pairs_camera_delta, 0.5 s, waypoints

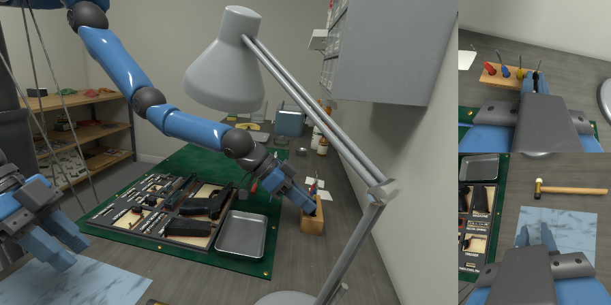R -239 151 378, 60 75 26, -3 34 -94, 27. L 189 124 593, 76 65 -1, -26 29 -92, 11. Base. Camera 374, 5 -94 -34

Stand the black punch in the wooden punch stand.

R: position x=+0 y=+0 z=+0 | L: position x=+0 y=+1 z=+0 rotation rx=-0.2 ry=-0.2 rz=+0.4 grip=+15 | base forward=+0 left=+0 turn_left=+0.0
